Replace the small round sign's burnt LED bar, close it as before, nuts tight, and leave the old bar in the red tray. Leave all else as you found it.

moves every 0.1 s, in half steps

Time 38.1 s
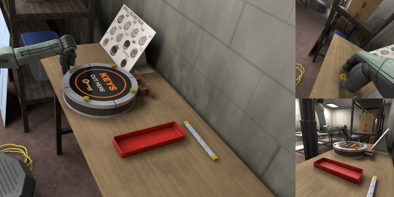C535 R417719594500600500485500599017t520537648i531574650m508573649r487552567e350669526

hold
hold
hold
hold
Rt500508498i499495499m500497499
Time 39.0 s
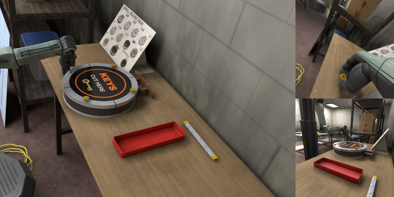C535 R417720594500600500486500599020t519536649i531575650m508574649r487552567e350669526

Ri500501500m500501500
Rt500497500i500503500m500503500
Rt500494500i499508500m500508500r500498504
Ri499506500m500507500r500497507
Rt500497500m500504500r500497508
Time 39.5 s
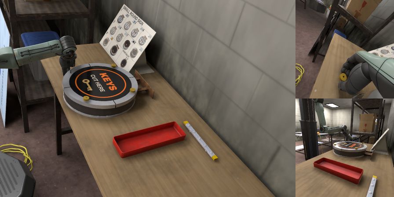C535 R417720594500600500486500599032t519531649i531582650m508582649r487550571e350669526

Rr500499507
Rr500500505
R500496500r500500503
R500484500r500500502
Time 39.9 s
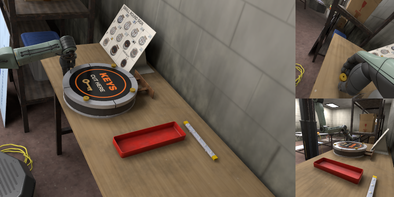C535 R417719594500600500486500599034t519530648i530582650m508582649r487549579e350669526

R502468501
R508440500501508498500
R516420501500520500500
R532424503500538500500
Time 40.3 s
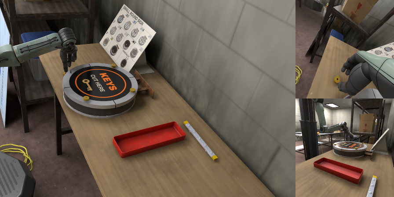C535 R418710594501600500490500600034t519530648i530582650m508582649r487549580e350668527

R548442506500556500500
R553464505500562500500
R553478503500562500500
R553486503500564500500
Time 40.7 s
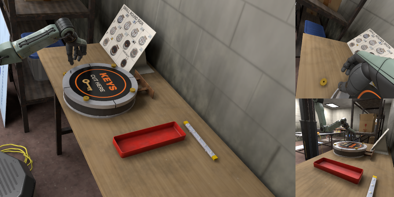C535 R430698595500600500537500593034t519530648i530582650m508582649r487549580e351668527

R555492506500564500500
R555494506501564498500
R555494506499564498500
R555494506499564498500
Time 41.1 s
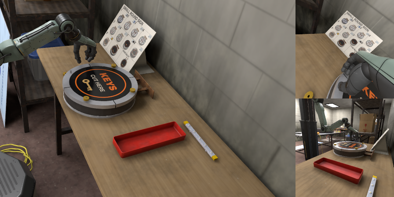C535 R442696596499600500576500565034t519530648i530582650m508582649r487549580e353667530

R553494505499564498500
R555494506499564498500
R555494504498564499500
R555494504498564499500
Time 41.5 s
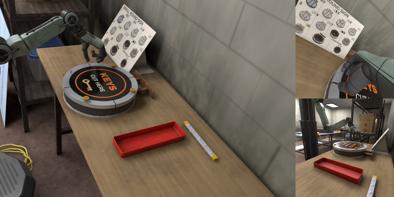C535 R452694597500600500596500527034t519530648i530582650m508582649r487549580e360664538

R555494506498564499500
R555494506498564499500
R553494505498564499500
R553494503498564499500
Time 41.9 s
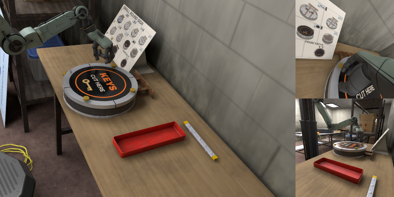C535 R466693598499600500596501472034t519530648i530582650m508582650r487549580e371657549

R553494505498562499500
R548494506499556498500
R543494504499548498500
R533500502500540500500
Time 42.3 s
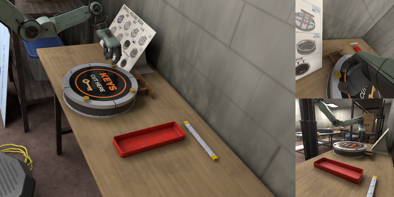C535 R476692599500600500576500435034t519530648i530582650m508582649r487549580e384644561

R525510501500530500500
R515516500500518500500
R506508500500508500500
hold
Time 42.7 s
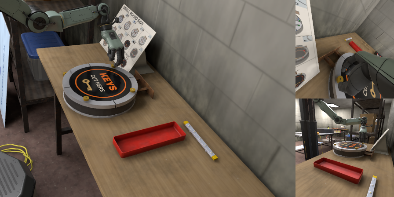C535 R480694599500600500564500424034t519530648i530582650m508582649r487549580e391636565

hold
hold
hold
hold
R501502502
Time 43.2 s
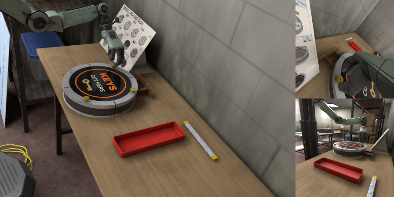C535 R480694599500600500565500424034t519530648i530582650m508582649r487549580e390636565

hold
hold
hold
R498510499
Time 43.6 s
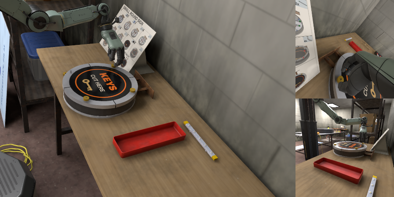C535 R480694600500600500565500424034t519530648i530582650m508582649r487549580e391636566

R496520501
R496524501
R498522499
R498514499
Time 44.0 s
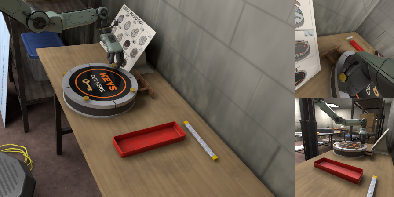C535 R480699600500600500565500424034t519530648i530582650m508582649r487549580e390636566

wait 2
R500500500
hold
Rt500503500i500496500m500497500
Rt500505500i500494500m500496500
Ri500494499m500496500
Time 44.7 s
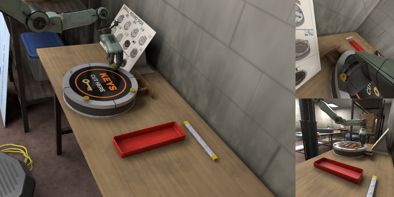C535 R480699600500600500565500424030t519531648i530580650m508581650r487549580e390636566

Rt500504500i500494499m500496500
Rt500504500i500497500m501496500
Ri500501500m501496500
Rt500499500i500501500m500496500
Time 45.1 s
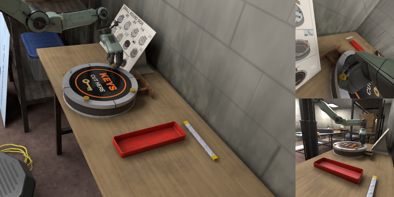C535 R480699600500600500565500424021t519536649i531576650m508575650r487549580e390636566

Rm500495500
Rt501509498i499494499m499497499r500500499
Rt502517496i499491498m499494497r500500496
R500500500500492500500
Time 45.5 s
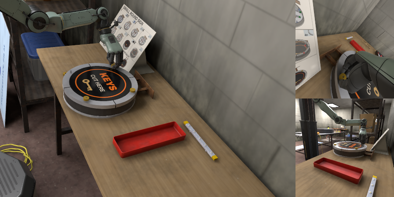C535 R480699600500600500565500424018t519538648i531575650m508573650r487549578e390636566

R500500500501478498500t502517495i499491497m500493497r500500496
R500500500501460498500t502516495r500500497
R501500498500442500500r500500497
R501500498500432500500t501518494i498490497m500492496r500501497
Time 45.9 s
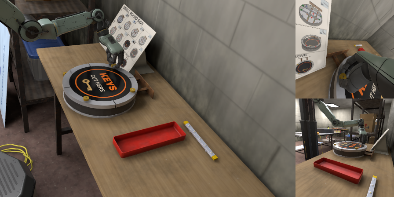C535 R479699600500600500584500446016t520539648i531575650m508573649r487549573e384645559

R501500498500430500500t501520493i498489496m500491496r500501497
R500500500501432498500t501523492i498488496m500491496r500501497
R501500498502434499500r500501497
R501500498502434501500
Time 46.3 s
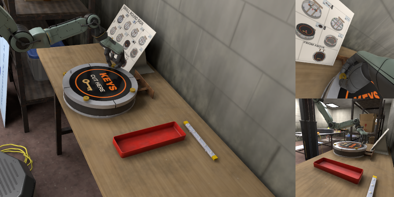C535 R479699599500600500600500495016t520539648i531575650m508572649r487550569e378654549

R500500500500434500500r500501498
R500498500500444500500
R500498500502470501500
hold
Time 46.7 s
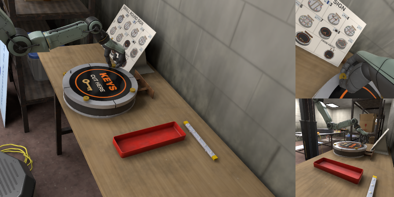C535 R480699599500600500594500533016t520539648i531575650m508572649r487551567e378655543

Rt500518494i498489497m500492497
R500498500500500500500
Rt500521493i498488496m499491496
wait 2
Rt500516495i498491497m500493497
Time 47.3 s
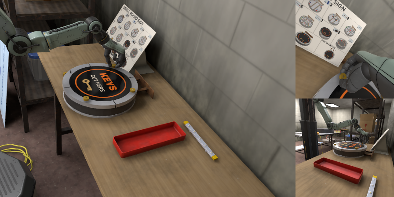C535 R479699599500600500594500533016t519539648i531575650m507573649r487551567e378655543

Rt500515495m501494497
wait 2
Rt500510497i499494498m500496498
Rt500502500i500499500m500499500
Rt500499500i500501500m499500500
R498498499m500501500
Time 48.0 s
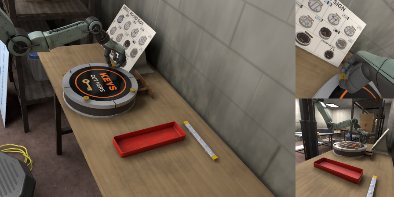C535 R480699599500600500594500533018t520537649i532576650m508574650r487551567e378655543

R498498499i500501500
Rt500499500m500501500
Rt500496500i500503500m500503500
Rt500494500i499506500m500508500r500498504
Rr500497507
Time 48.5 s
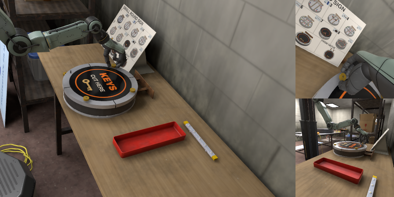C535 R479699599500600500594500533027t520533648i531580650m508579650r487551568e378656543

Ri499502500m500504500r500497508
Rr500499507
Rt500499500i500499500r500500505
R507500498
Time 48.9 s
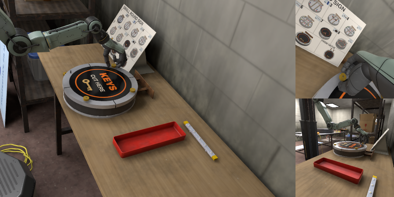C535 R479699599500600500594500533033t519531648i531582650m508583650r487548579e378656543

R526500489
R546498485
R552500493r500500501
R547500510
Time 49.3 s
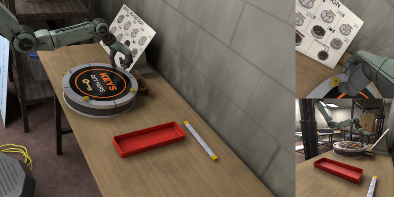C535 R489699597500600500594500533035t518529648i531582650m508583650r487548580e384652544

R530500532t502503500
R510500549
R489498559
R472500550
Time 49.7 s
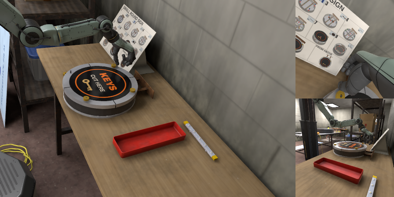C535 R491699606500600500594500533032t520531648i531582650m508583650r487548580e389646550

R464498510t500499500
R461500471
R468502453500500500500
R483500451
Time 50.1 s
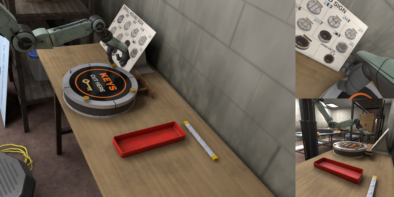C535 R483699604501600501594499533032t525532648i531582650m508583650r487548580e382652546

R506502454t494498500
R529504461t492500500
R545502482t492504499
R548500506t495507499
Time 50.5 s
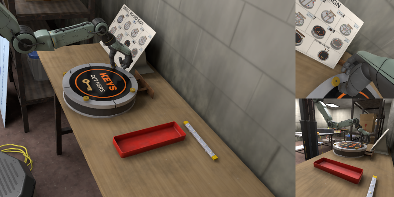C535 R487699597500600500595500533036t517527649i531582650m508583650r487548580e384652544

R533500531
R511498547t502502500
R491498558t503499500
R475498549t503499500
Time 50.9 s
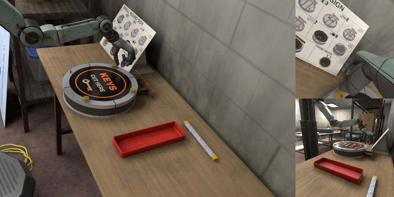C535 R490699608500600500594500533033t518531648i531582650m508583650r487548580e389646550

R464500510
R461500471
R468500453
R483500451
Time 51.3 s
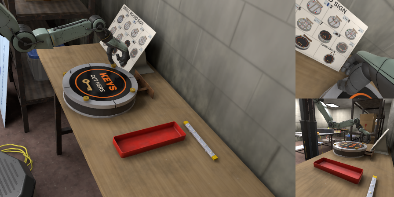C535 R483699604501600501594499533031t526532648i531582650m508583650r487548580e382652547

R506502452t494497501
R529504459t492499500
R546502480t492503500
R548500506t495506499
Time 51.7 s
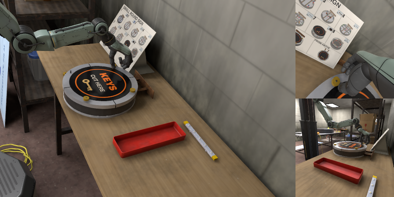C535 R489699597500600500595500533035t517528649i531582650m508583650r487548580e384652544

R533500531t499504499
R511498547t502502500
R491498558t503500500
R475498549t503499500
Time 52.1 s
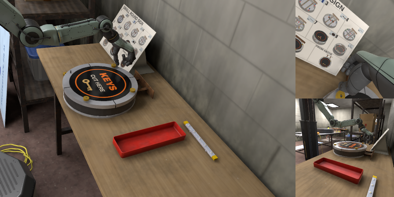C535 R490699608500600500594500533033t518531649i531582650m508583650r487548580e389646550

R464500510
R457500470
R458502446
R464500445
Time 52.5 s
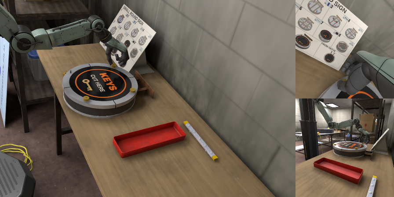C535 R482699604501600500594499533032t524532648i531582650m508583650r487548580e381653546

R481502465t495498501
hold
R502500499
Rt500501500
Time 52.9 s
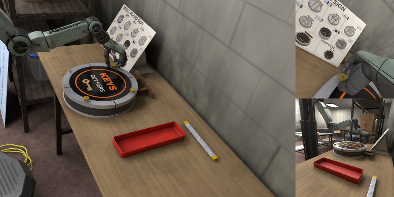C535 R480699599500600500594500533034t519530649i531582650m508583650r487548580e378655543

R507498498
R527500487
R544502484
R552502495499500502500
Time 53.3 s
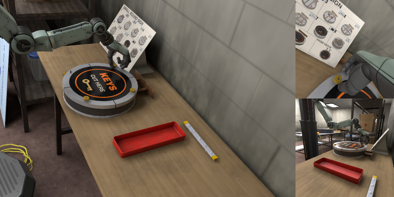C535 R486699597500600500594500533035t518528649i531582650m508583650r487548580e382653543

R547498512t501502499
R530498532
R509500547t502501499
R489498559t501500500
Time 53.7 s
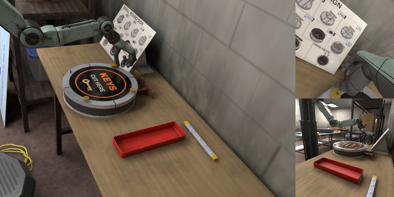C535 R492699605499600500594501533032t520531648i531582650m508583650r487548580e390646548

R474500551
R464500510
R459500471
R468500453
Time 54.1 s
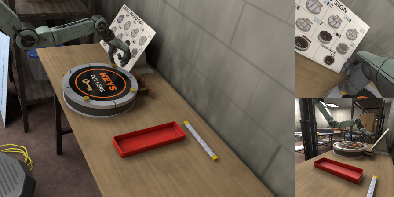C535 R484699605500600500594500533031t523532648i531582650m508583650r487548580e384650548

R485500454t499499500
R507502454t494497500
R529502459t491499500
R546502478t490504499
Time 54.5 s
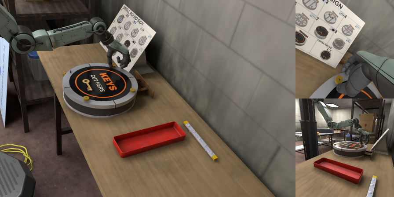C535 R486699597500600500595500533039t519524649i531582650m508583650r487548580e382653544

R549500504t494508499
R534498533t499505500
R510498549t503502500
R489498559t504500500
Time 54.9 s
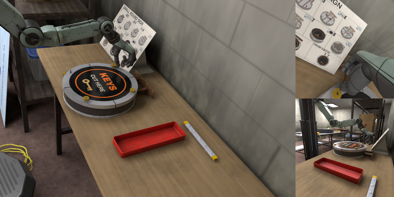C535 R491699605499600500594501533032t518531649i531582650m508583650r487548580e390646548

R476500547
R466500511t501499500
R461500471
R468500455
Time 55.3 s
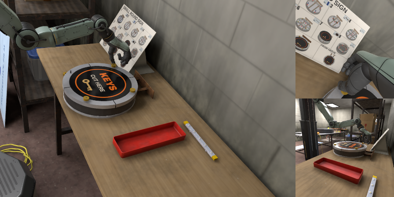C535 R485699607500600500595500533031t521532648i531582650m508583650r487548580e384650548

R483500451
R506502452t494497500
R529502459t491499500
R548500481t492504499
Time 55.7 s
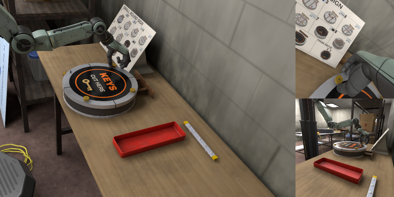C535 R484699598500600500595500533039t520524649i531582650m508583650r487548580e382653544

R550500507t495507499
R532498533t500504500
R511498547t502501500
R491498558t503500500
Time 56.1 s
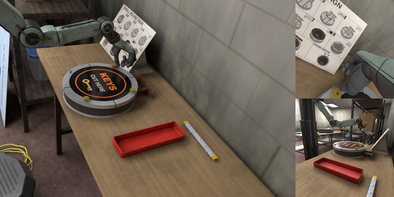C535 R492699605499600500594501533032t517531649i531582650m508583650r487548580e390646548

R475500549
R464500510
R461500471
R468500455
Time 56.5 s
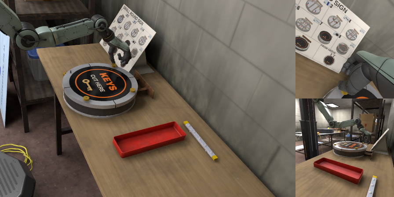C535 R485699607500600500595500533031t521532648i531582650m508583650r487548580e384650548

R483500451
R506502452t494496501
R529502459t491498500
R548500481t492504499
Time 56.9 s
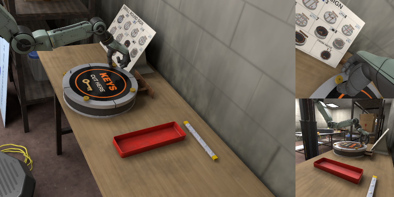C535 R486699597500600500595500533039t518525649i531582650m508583650r487548580e382653544

R550500507t495507499
R533500531t499505499
R511500547t502502500
R491496558t503500500
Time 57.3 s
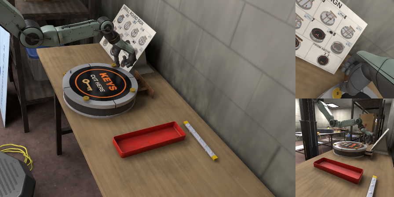C535 R492699605499600500594501533032t517531648i531582650m508583650r487548580e390646548

R475498549t503499500
R464500510
R457500470
R457500448
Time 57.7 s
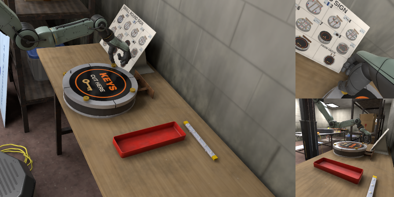C535 R483699605500600500595500533031t523532648i531582650m508583650r487548580e384650548

R464500445
R481500465t495498501
R497500489
hold
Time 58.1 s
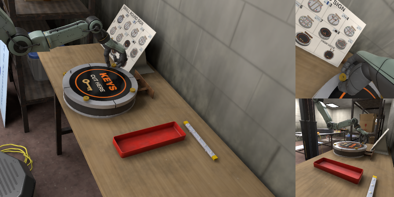C535 R480699599500600500595500533033t519530649i531582650m508583650r487548580e379655543

hold
hold
R520500487
R541500481501500498500
